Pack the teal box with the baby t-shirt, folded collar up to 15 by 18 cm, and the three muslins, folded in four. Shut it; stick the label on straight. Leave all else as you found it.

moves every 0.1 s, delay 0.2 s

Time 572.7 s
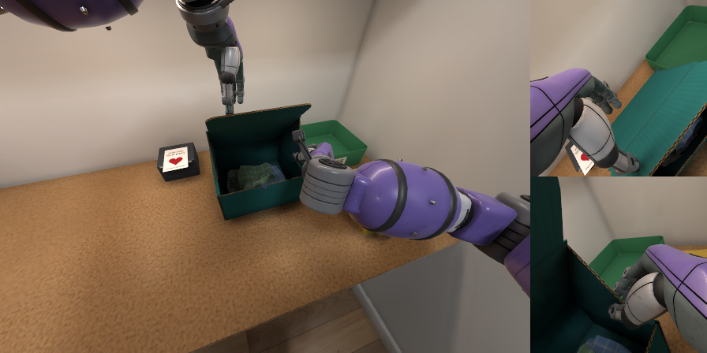C546 R523577346456557569584500554000t516540623i521556625m504555625r488559621e594560281 L484539341499599484496484401071t514496625i521410626m504410625r487409622e418503289 E500546

L502508493503500499500
L501509493503500499500
Ri499497499 L501510494503500500500t502500500
L502511495504500500500
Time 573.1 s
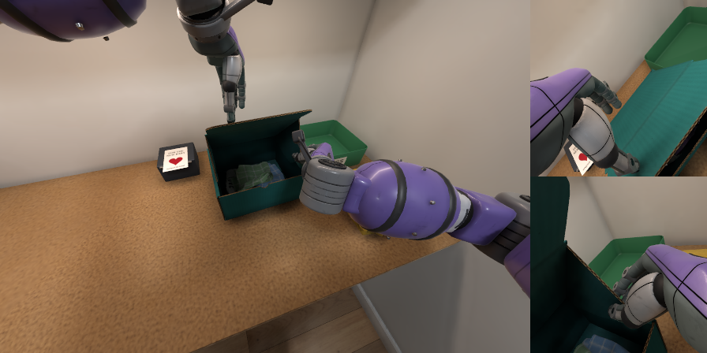C546 R523577346456557569584500554000t515540623i522556624m504555625r488559621e594560281 L485541339499599488496488401072t514497624i521410626m504410625r487409622e416503289 E500546

L502512496504500500500
L500513497505500500500
L500514498506500500500
Rt502505499 L500513499506500500500t501498500
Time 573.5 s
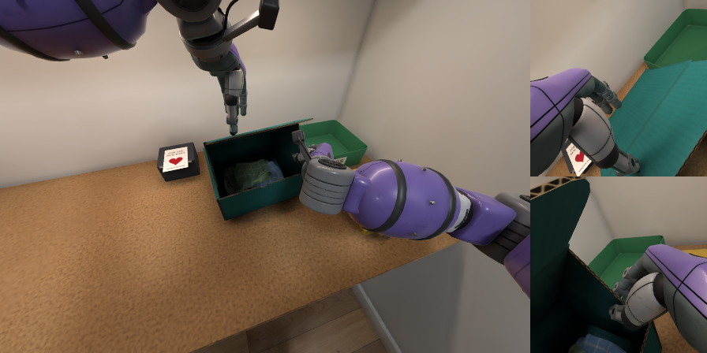C546 R523577346455557569584500554001t514540623i521555624m504555625r488559621e594560281 L486545337500600493496493400073t515498624i521410626m504410625r487409622e415505288 E500546

L499513501506500500500
L498512502506500500500
L498512504505500500500e497503499
L499512505
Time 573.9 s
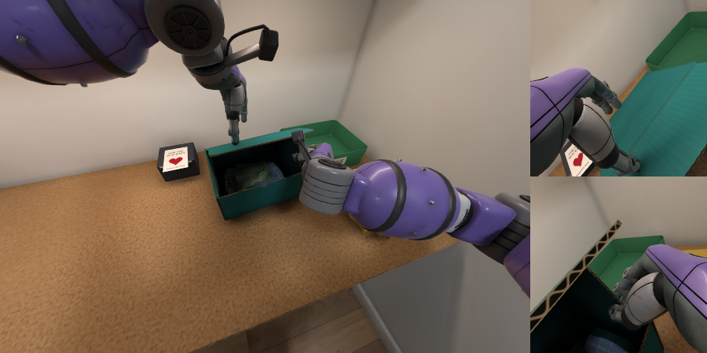C546 R523577346455557569584500554001t515540623i521555624m504555625r488559621e594560281 L486550337500600501496501400071t515496624i521410626m504410625r487409622e412508288 E500546

L498511506
Rt502506498 L497511508
L497510509499500500500
L498510509496500500500
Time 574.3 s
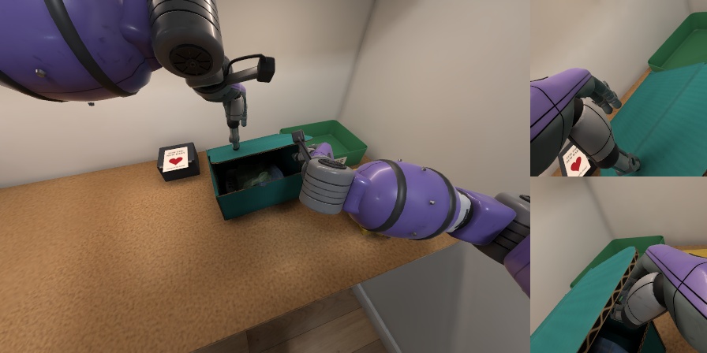C546 R523577346456557569584500554001t515540623i521555624m504555625r488559621e594560281 L485555339500600505496505400071t516496624i521410626m504410625r487409622e412509288 E500546

L498509508494500500500t500501500
L498508508494500500500
L498507507495500500500
L498506506495500501500
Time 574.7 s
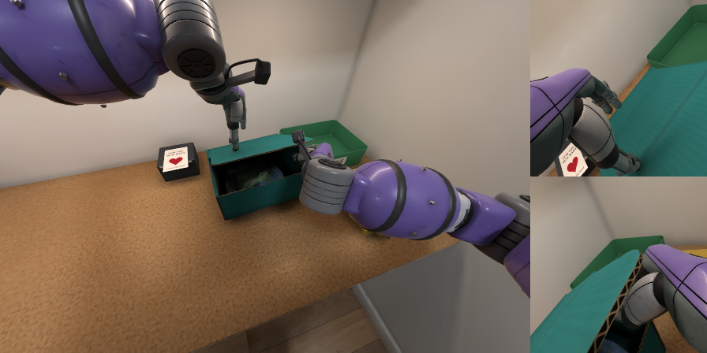C546 R523577346456557569584500554000t515540623i521555624m504555625r488559621e594560281 L484558342500600500496500400071t516496624i521410626m504410625r487409622e412511289 E500546

L499505504496500501500t499499500
Rt502506498
hold
hold
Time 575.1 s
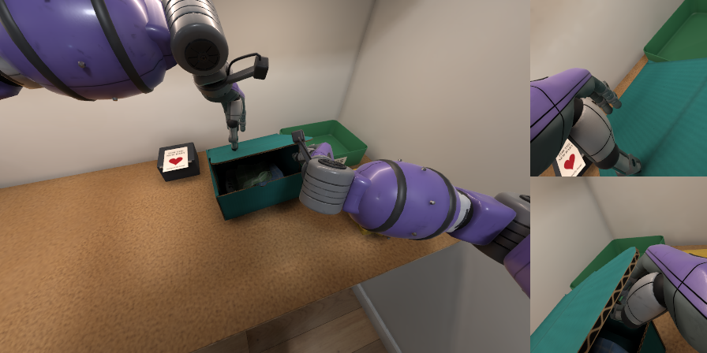C546 R523577346456557569584500554000t515540623i521555624m504555625r488559621e594560281 L484560344500600492496492400073t516498624i521410626m504410625r487409622e414512290 E500546

Rm500498499 L499495501t499497501
R501499500 L499487502
R500497500 L500479502
R499496501 L502474502e504486498
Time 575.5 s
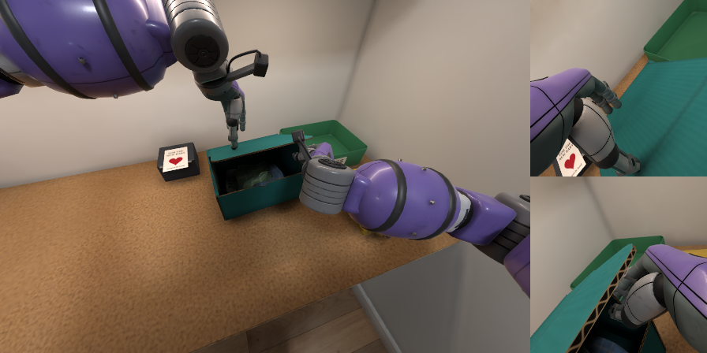C546 R523577346456557569584500554000t516540623i521556624m504555625r488559621e594560281 L483558344500600491496491400071t515496625i521410626m504410625r487409622e414512290 E500546

R499494502 L503472502t500501500e506484498
R499492503 L504471503
R499490504 L506470504t500501499
R498489505e498492505 L510470504
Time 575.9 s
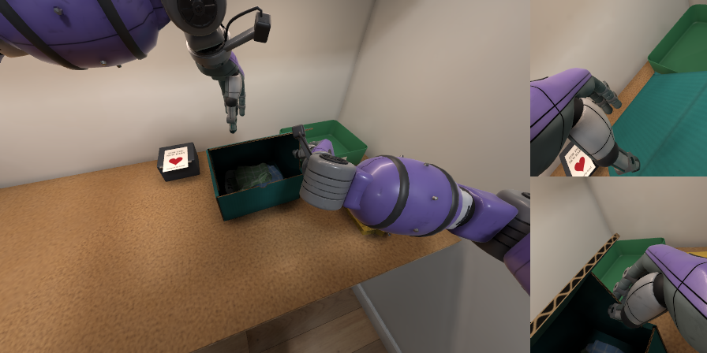C546 R523574346456557569584500554000t516540623i521556624m504554625r488559621e594559282 L484548345500600492496492400071t515496625i521410626m504410625r487409622e416507290 E500546

R498490505 L513474505
R498492504 L514479505
R499493504 L515488506500501500500
R499494503 L517496506499503500500
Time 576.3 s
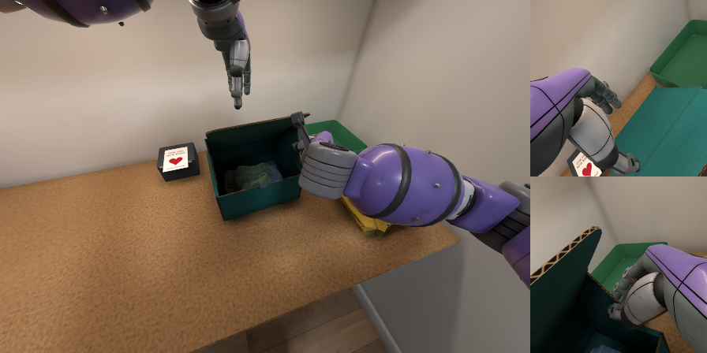C546 R522570348456557569584500554000t516540623i521556624m504554625r488559621e593557284 L489536347500600492496492400071t515497624i521410626m504410625r487409622e421502290 E500546

R500497502 L520500506498504500500
R500499501 L523501506498504500500
L525501506498504500500
L527501506498504500500e527498506
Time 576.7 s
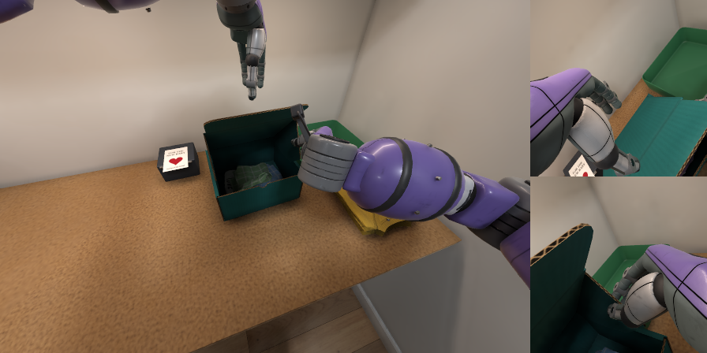C546 R522568349456557569584500554000t517540623i521556624m504554625r488559621e592556284 L496534349499599490491490401072t515497624i521410626m504410625r487409622e429500293 E500546

L530502506498505501500e530498505
L530502506498504501500e532500505
L526502505498504500500e527502504
L519501503
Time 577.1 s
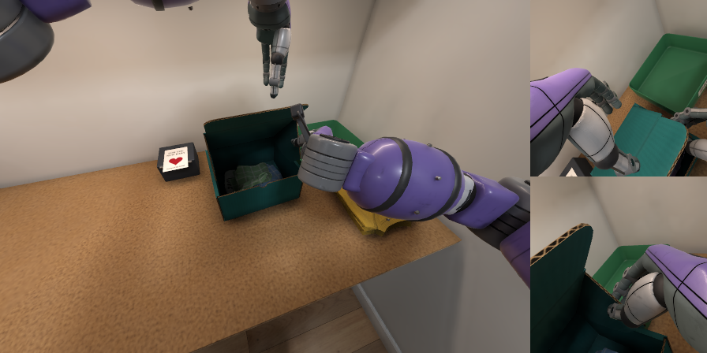C546 R522568350456557569584500554000t517540623i521556624m504554625r488559621e592556284 L508534352497599486485486402072t515497624i521410626m504410625r487409622e441500296 E500546

Rt499506498m500499500 L509501502
L503501501500500500500
hold
hold
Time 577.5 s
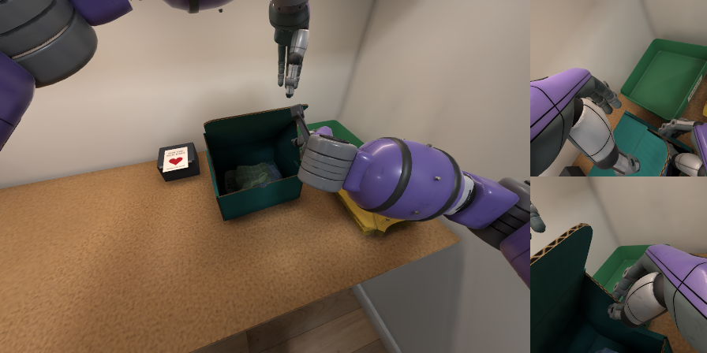C546 R522568350456557569584500554000t516540623i521556624m504554625r488559621e592556284 L515535353497599485483485403072t515497624i521410626m504410625r487409622e449501297 E500546

Rt500504499i500498500 L500502498
Rt500501500i500499500m500499500 L501503497
R500503499t500499500i500501500m500501500r500501500 L502504496
R500506498501499501500t500499500m500502500r500502500 L502505496
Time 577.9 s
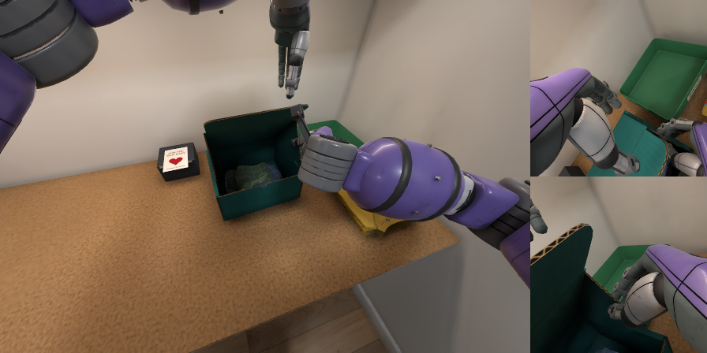C546 R522568350456557569584500554000t516540623i521556625m504555625r488559621e592556284 L515536353497599485483484403072t515497624i521410626m504410625r487409622e449501297 E500546

R501511497503497502500t500498500i500502500m500503500r500503500 L502505496
R501514496504497502500t500497500i500503500m500503500r500503500 L502504496
R501515496503497502500
R501515496503497502500t500497500i500502500m500504500r500499500e509505490 L500501499
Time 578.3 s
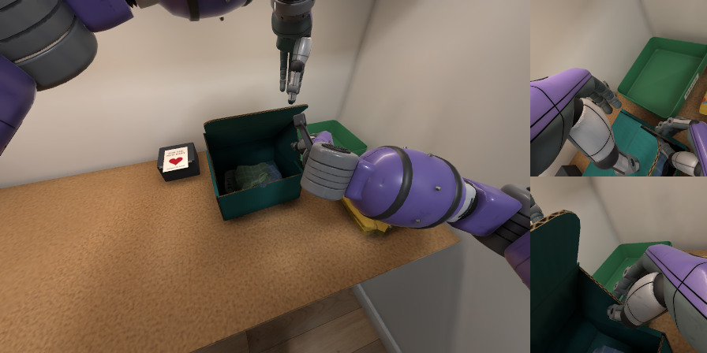C546 R522571349453555569583500556004t516538624i521558625m504557625r488561621e594557283 L516537351497599485483484403072t515497624i521410626m504410625r487409622e449501297 E500546

R501512497503497502500t499498500
R501508497502498501500t499497500r500499500
R500504498t499498501
Rt499498501
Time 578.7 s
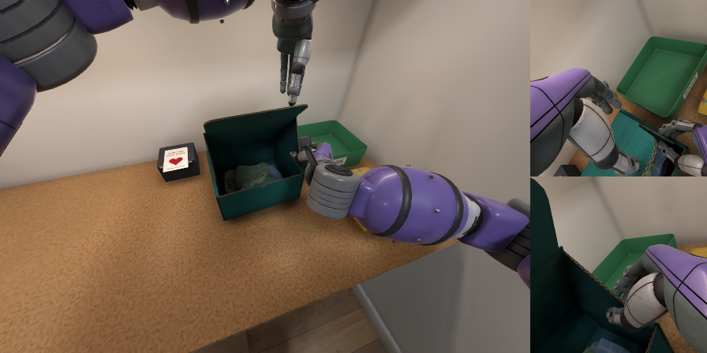C546 R522577347449550569580500559011t516535624i521560625m504561625r488561621e597560278 L516538351497599485483484403072t515497624i521410626m504410625r487409622e448502297 E500546

Ri500501501
Rt500502500i500499501m500497500r500499501
Rt500505499i500499500m500499500r500498501
Rt501512497i500494498m500496499
Rt500502499i500497499m500499499r500496500
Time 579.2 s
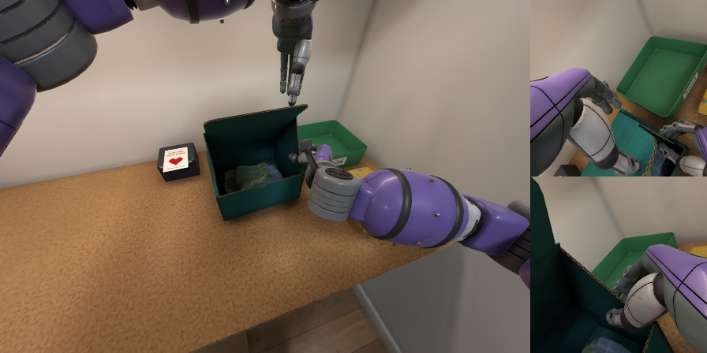C546 R522577347448550569580500560011t515534625i521561626m504560625r488561622e597561278 L516538351497599485483484403072t515497624i521410626m504410625r487409622e448502297 E500546

Rt501505498i500495498m500498499r499494500
Rt501511496i499492498m500497499
Rt502520491i499487495m500494497
Rt502518492m500495498
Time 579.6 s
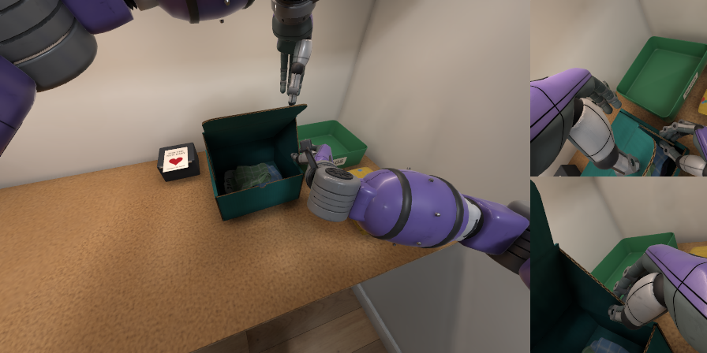C546 R522577347449550569580500560002t516540623i521557624m504558624r487556622e597561278 L516538351497599485483484403072t515497624i521410626m504410625r487409622e448502297 E500546

Rt502517492i500486494
hold
Ri499486495m501496499r500499500
Rt501517493
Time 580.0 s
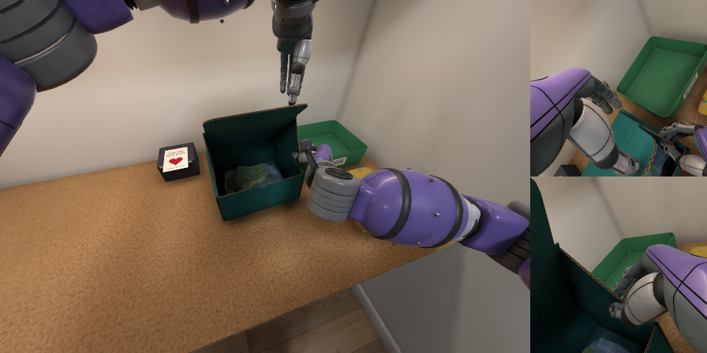C546 R522577347449550570580500560000t516542622i521557625m504555623r487554622e597561278 L516538351497599485483484403071t515497624i521410626m504410625r487409622e448502297 E500546

hold
Rt501518492i499485494m500495498r500499500
hold
hold
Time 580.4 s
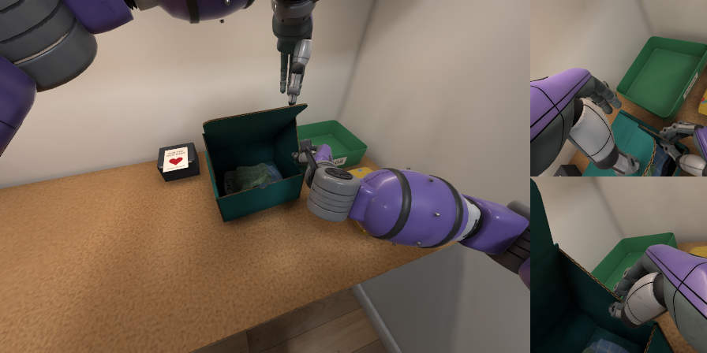C546 R522577347449550570580500560000t516542622i521556625m505555624r487553622e597561278 L516538351497599485483484403071t515497624i521410626m504410625r487409622e449502297 E500546

L500501498
L501503495
L502505494501500500500
L503506493
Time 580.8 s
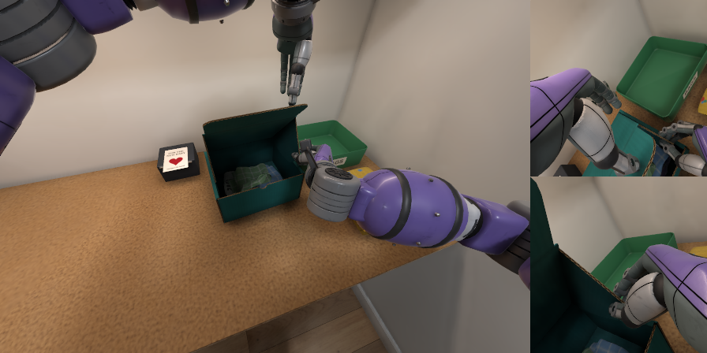C546 R522577347449550569580500560000t516542622i520556625m504555624r487552622e597561278 L516538350497599485483484403071t515496624i521410626m504410625r487409622e448502297 E500546

L503507492501500499500
L503509492502500499500t501502501
R500499501 L502511492
L502513492502500500500
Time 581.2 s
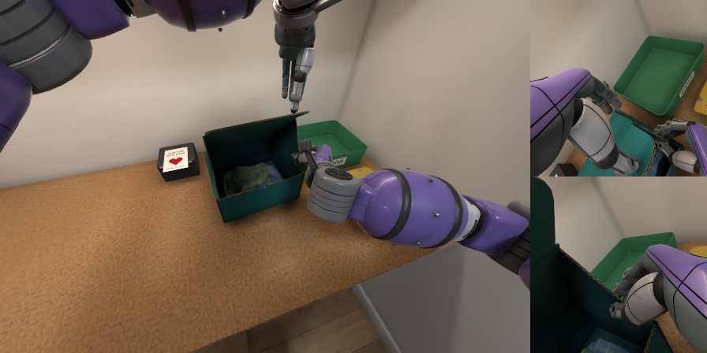C546 R522578347449550569580500560000t515542622i520556625m504555624r487552622e597561278 L517541347498599486483486403071t514496624i521410626m504410625r487409622e447502297 E500546

L502514493502500500500
Rt503520491r500499500 L502515494503500500500e495502500
L502515495504500499500
L501514496504500499500t499498500
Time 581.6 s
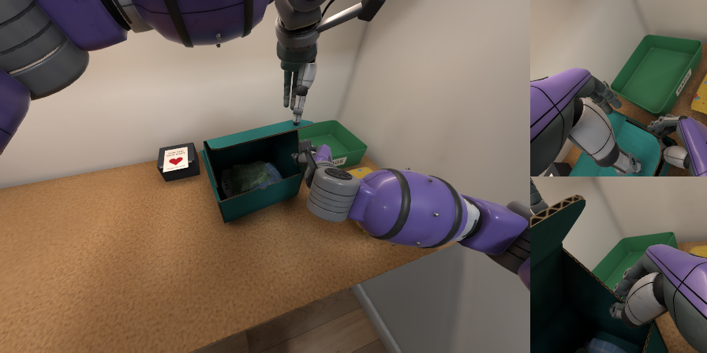C546 R522578347449550569580500560000t515542623i520555625m504555624r487552622e597561278 L518545344498599489483489402073t516498625i521410626m504410625r487409622e445504298 E500546

L500512498503501500500t499498499
L500511499503501500500
hold
Lt499498500
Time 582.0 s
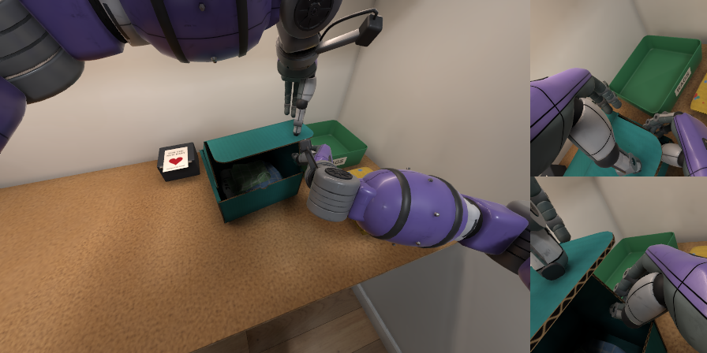C546 R522577347449550569580500560000t514542623i520555625m504555624r487551622e597561278 L519550343499600493482493402072t516497624i521410626m504410625r487409622e443505298 E500546

hold
hold
L499501499503500500500t500502501i500497500m500497500r500497500
L499500499506499499500i500498500m500498500r500498500
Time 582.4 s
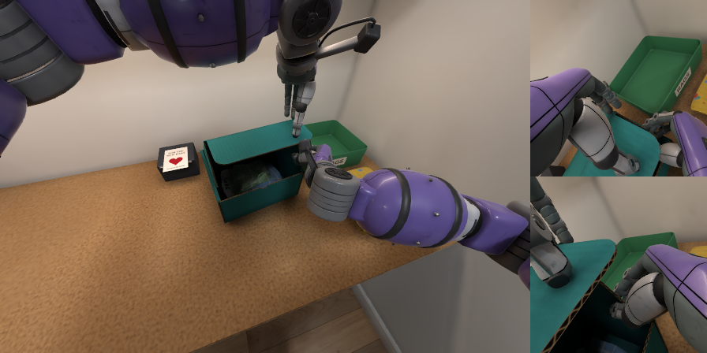C546 R522577347449550569580500560000t514542623i520555625m504555624r487551622e597561278 L519550343499600494482494402072t514497624i521410626m504410625r487409622e442505298 E500546

L499502500507499499500t500506500i500496500m500495500r500496500
L499505502506498499500m500497500
L498507504506497499500t500508499i500495500m500495500r500495500
L497508505505496499500m500497500
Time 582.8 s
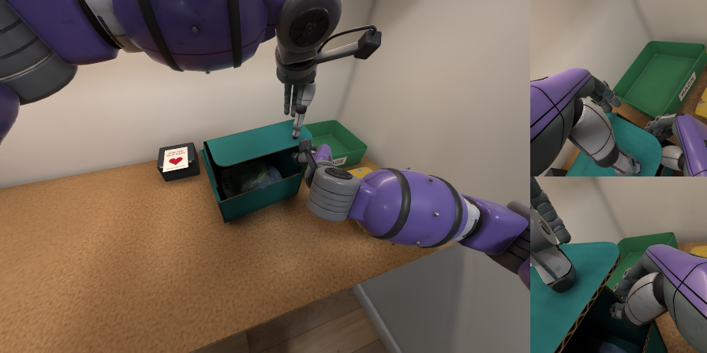C546 R522577347449550569580500560000t514542623i520555625m504555624r487551622e597561278 L519550343500600501483501401078t515500625i521406626m504406625r487406622e441505298 E500546

L496509507504495499500t500508499i500496500m500496500r500495500
L495509507504495500500r500497500
L496509507504495500500t500505499i500497500m500496500r500497500
Rt504520491 L496509507503495500500t499504499r500498500
